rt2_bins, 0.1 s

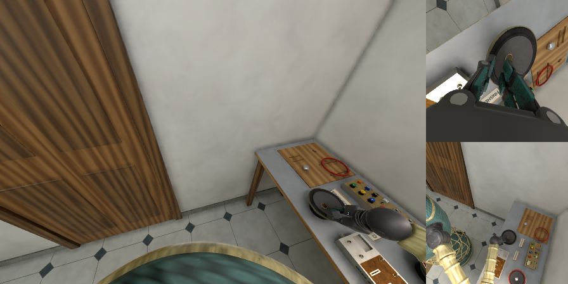R 525 -449 118, 48 -3 -88, 84 -27 47, 20. Base. Camera 133 19 777, 74 18 -65, 24 -97 0

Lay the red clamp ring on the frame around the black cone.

0 130 129 129 135 128 117 209 128 128 128
